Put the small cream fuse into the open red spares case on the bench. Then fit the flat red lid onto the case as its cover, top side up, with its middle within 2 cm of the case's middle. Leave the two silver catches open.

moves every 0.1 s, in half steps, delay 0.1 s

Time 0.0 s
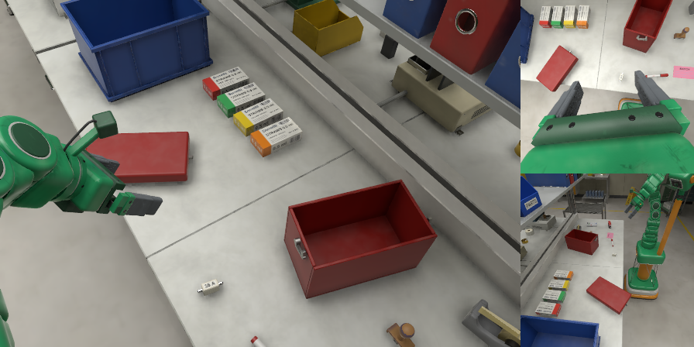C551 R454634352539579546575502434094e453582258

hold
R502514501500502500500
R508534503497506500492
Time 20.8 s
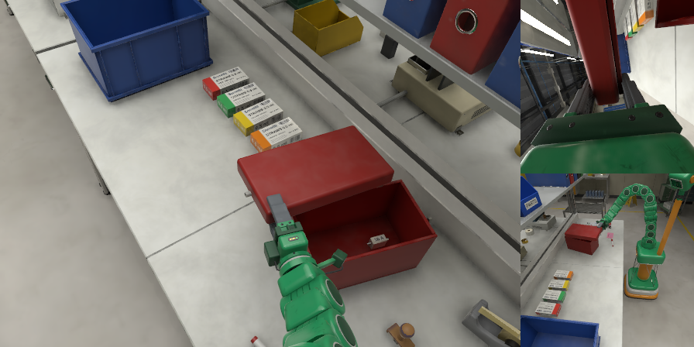C551 R516679368475510596503600491050e508621266

R589536433506510502500
R588550440507510501500
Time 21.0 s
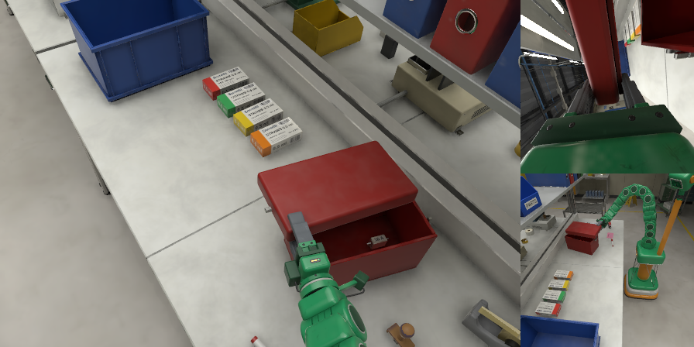C551 R526682360478508597502600492050e515625261

R577552454506510499500
R556544468504508501500
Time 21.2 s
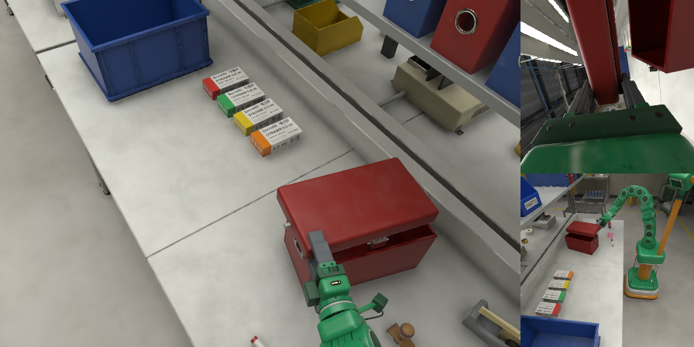C551 R535688354482506598501600494050e521631257

R532530485
R514514496501502498500
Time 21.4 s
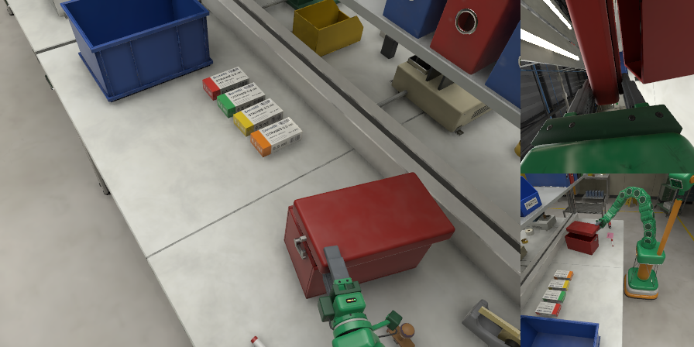C551 R541692351484505599500600495050e525634255

hold
hold
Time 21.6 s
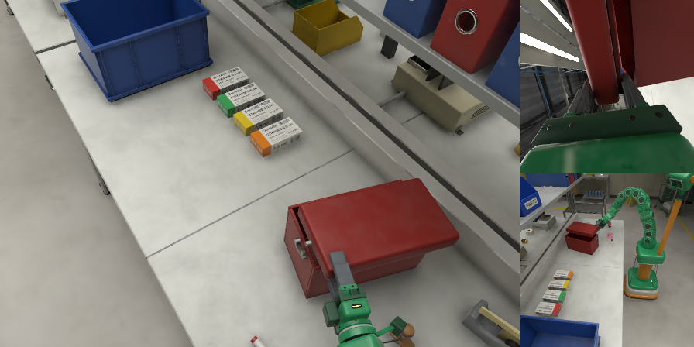C551 R542694350485505599500600495050e525634255

R499498502504500498500
hold
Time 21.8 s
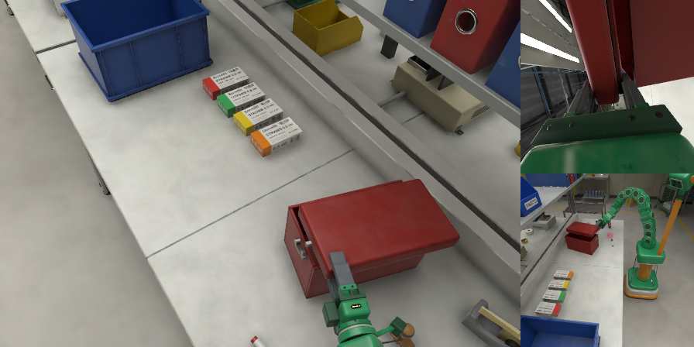C551 R541694350485505599500600495050e525635255

hold
R499504502502500497500
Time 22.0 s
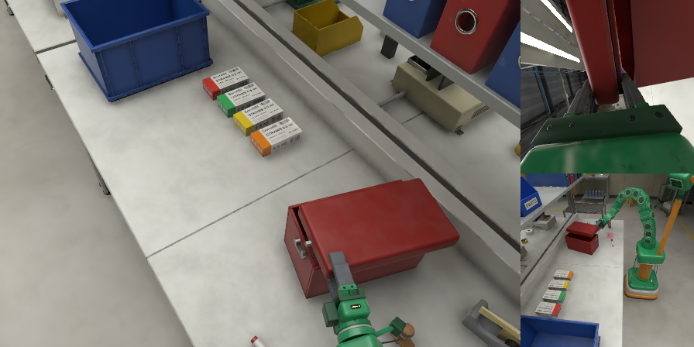C551 R541694351485504599500600496050e525635255

R499508502
R499514504501500496500
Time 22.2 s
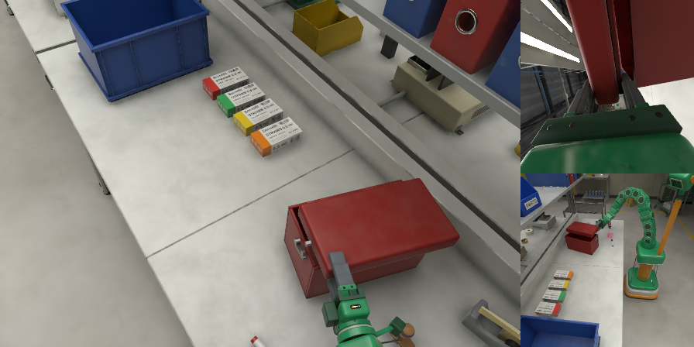C551 R541694351485504599501600496050e526636255

R499518504
R499518502
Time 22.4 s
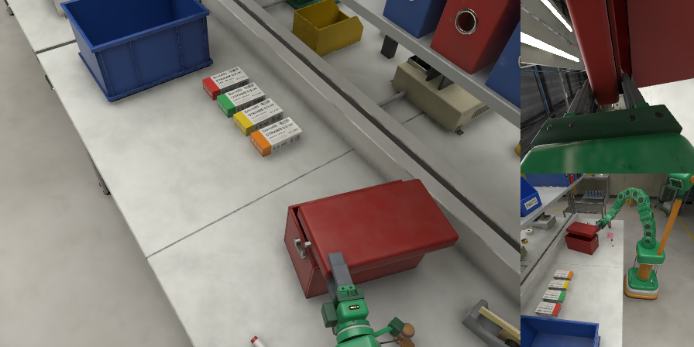C551 R541696351485505599502600496050e526636255

R500516500
R500512500
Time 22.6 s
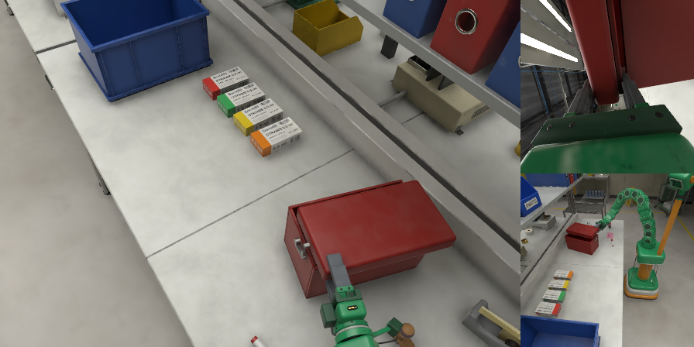C551 R541698351485505599502600496050e528639256

R500508500500500497520
hold
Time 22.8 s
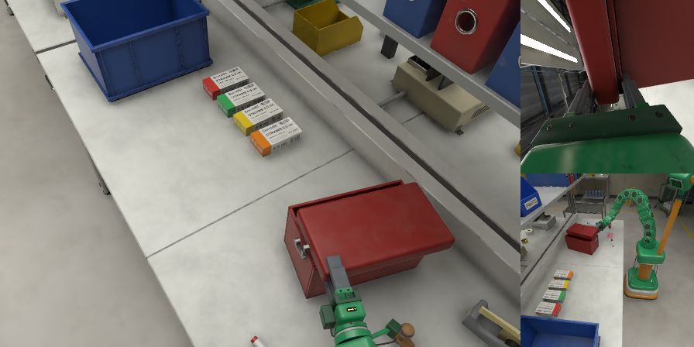C551 R541700351485505599502600495050e528639256

hold
hold
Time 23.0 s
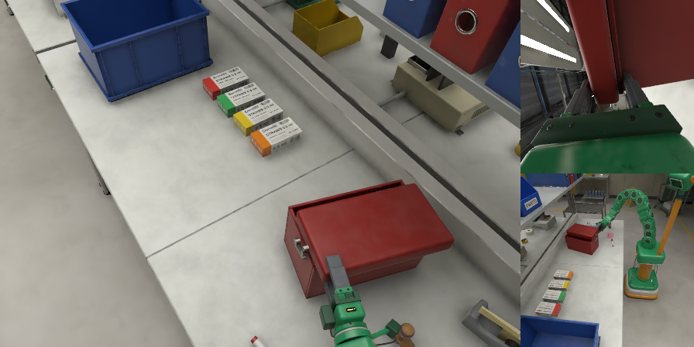C551 R541700351485505599503600495070e528639256

hold
hold
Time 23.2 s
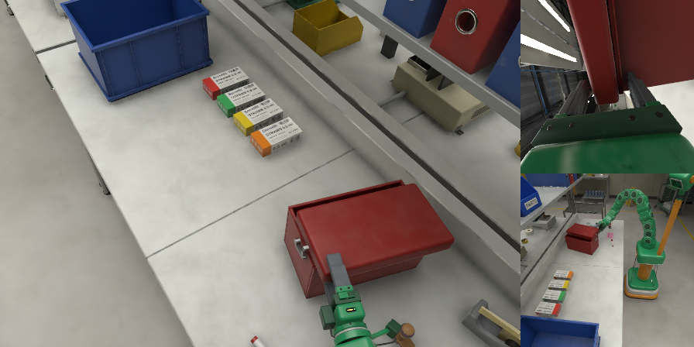C551 R541700351485505599503600495070e528639256

R502500484500500500505e502502484
R506498467500500500515e502500471
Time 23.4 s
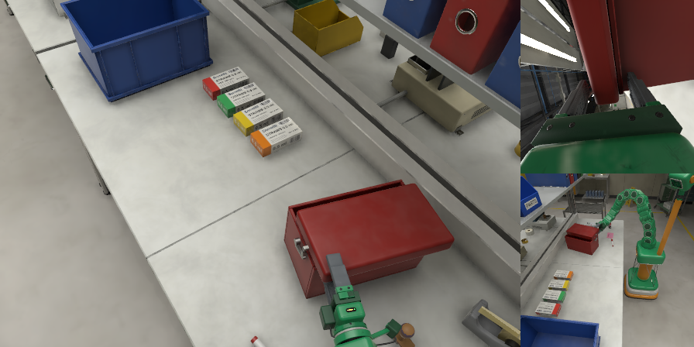C551 R541700350485505599503600495075e528640255

R512496449498498496500e502494466
R517496440497494488500
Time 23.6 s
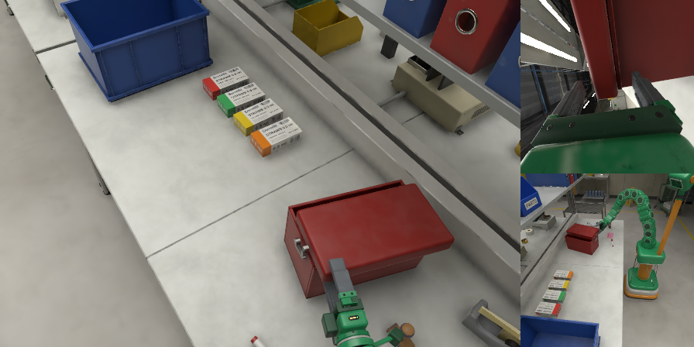C551 R543700344485506599504600495085e528639251

R526496457496484466500
R536498483492476448500
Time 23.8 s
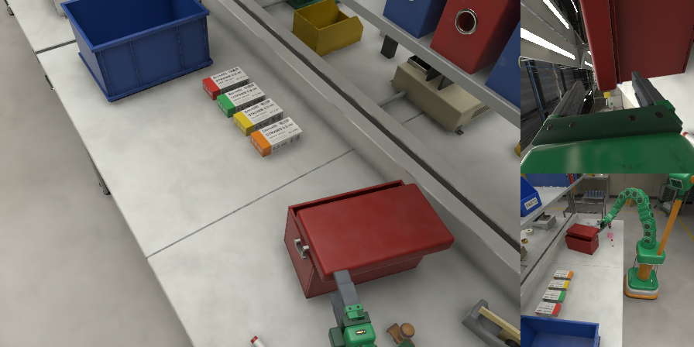C551 R545699339480509598516599494085e529637249

R541498497490472439500
R540502501491472437500
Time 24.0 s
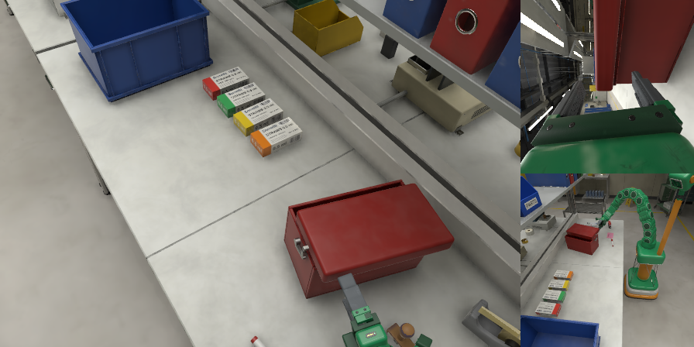C551 R550699338473518594538592493085e532633254

R543504501491472437500
R544502502491472437500
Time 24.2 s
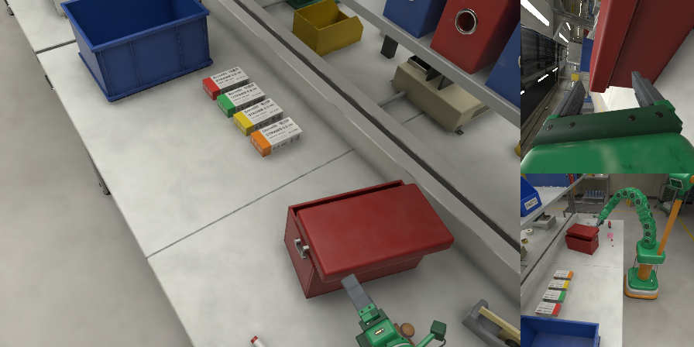C551 R554699338468528590559580496085e534631258

R543504506490472439500
R544506509490472439500
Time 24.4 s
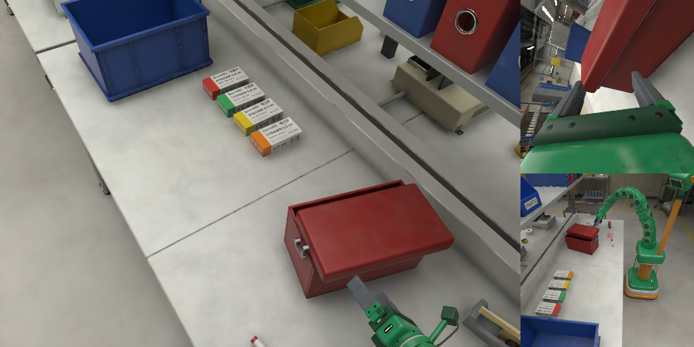C551 R559700338466539586576564501085e535628262

R546506513488470437500
R545506518488472437500
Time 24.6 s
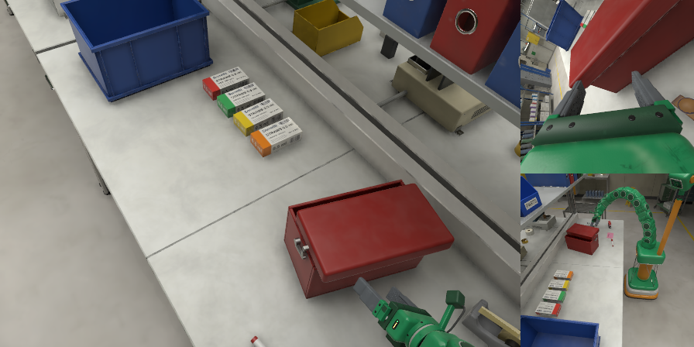C551 R564701339467550580589545508085e535626268

R544506525490472439500
R542504528489474443500
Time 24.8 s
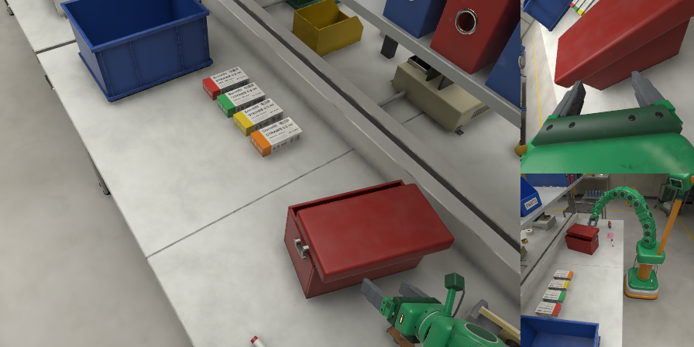C551 R569701342471560574595524517085e535624273

R533504526490480454500
R523500523493486467500
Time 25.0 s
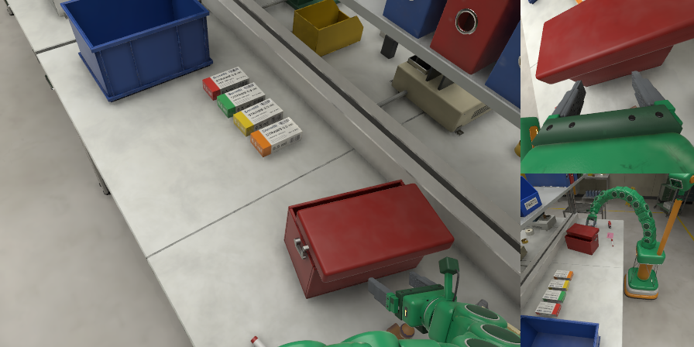C551 R573702344476568570596508525085e533623278

R512500514496492482500
hold
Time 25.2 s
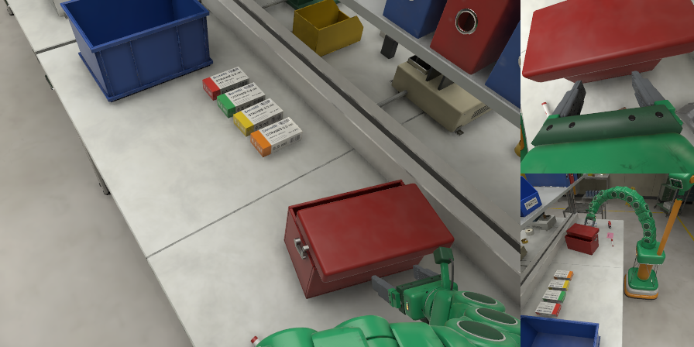C551 R574702346479571568596501529085e532622281

hold
hold
R498500509501502498500
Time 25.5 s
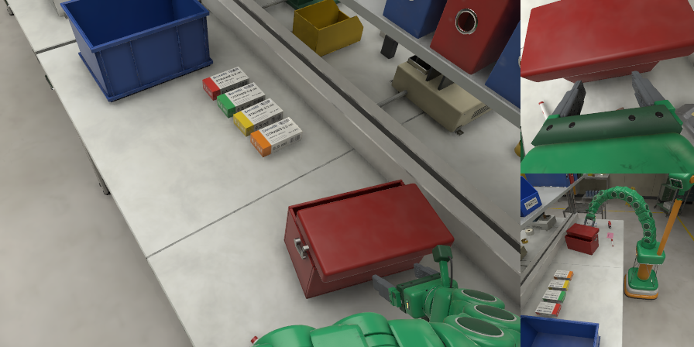C551 R574702346479571568596501528085e532622281

R495500516
R493500522
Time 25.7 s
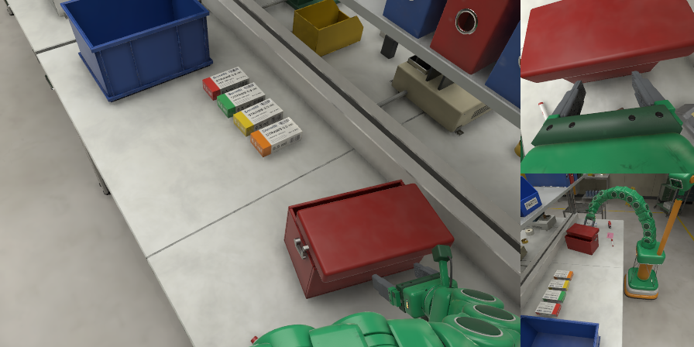C551 R574702347480570568596500528085e531622282

R490498528500500497500
R490500533
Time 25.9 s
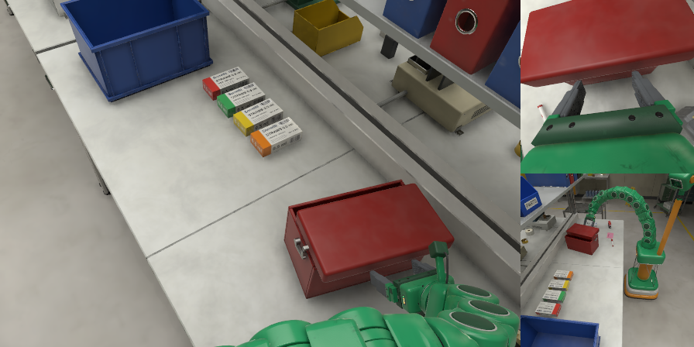C551 R573702350480570568596500528085e530621284

R491500531
R492500527
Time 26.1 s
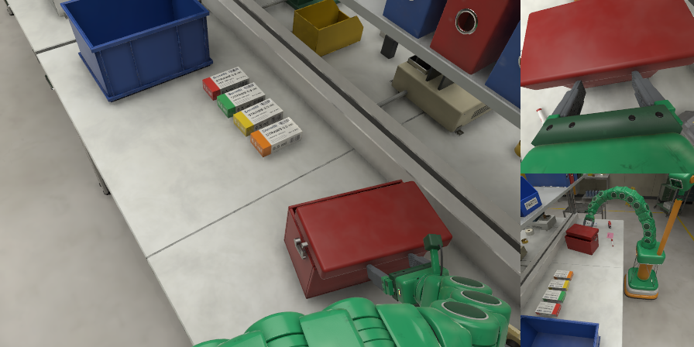C551 R572702354481571568596499528085e529622287

R490500525
R493502522
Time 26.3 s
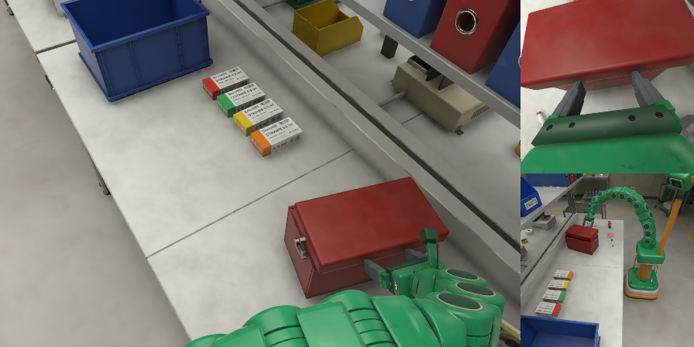C551 R571702356481571568596499528085e529622289

R496502518
R497502513
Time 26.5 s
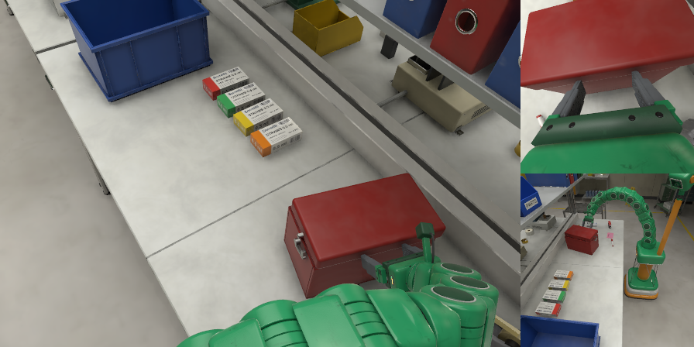C551 R571702358481571568596499528085e529622289

R497502508
hold
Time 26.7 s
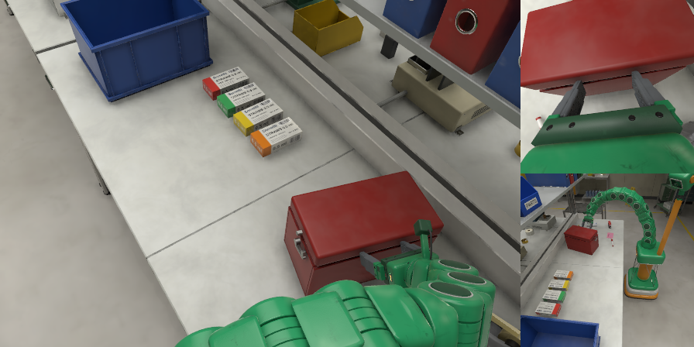C551 R570702360481571568596499528085e528622291

hold
R502498501
hold
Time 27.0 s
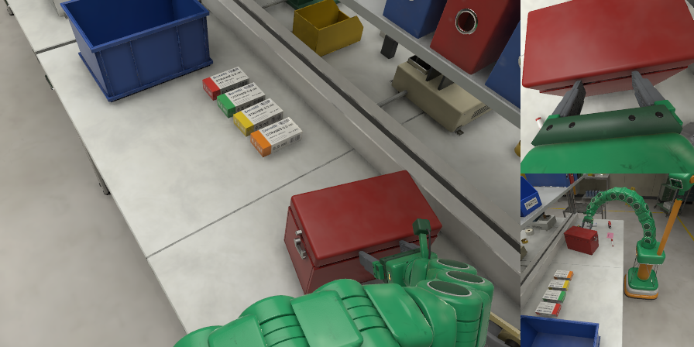C551 R570703360481571568596499528085e528622291

R501498498
R503492487e502494484
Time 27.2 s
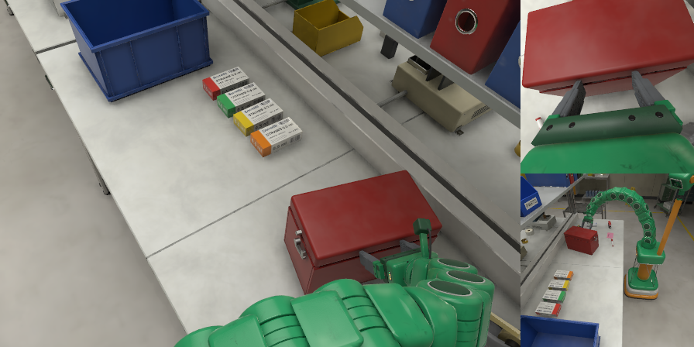C551 R570702360481571568596499528085e528622291

R505482474e504488472
R511466457
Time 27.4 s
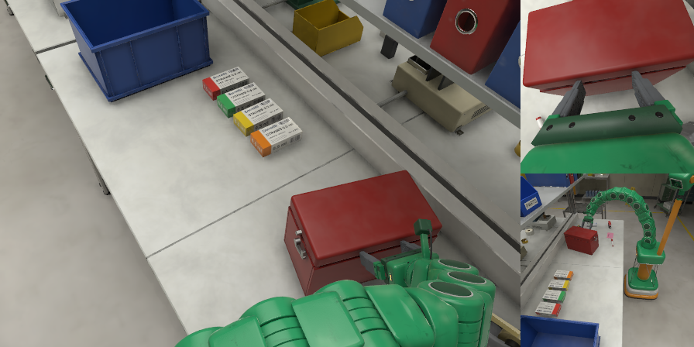C551 R571701358481571568596499528085e529621288

R516450444500502500507
R516434441
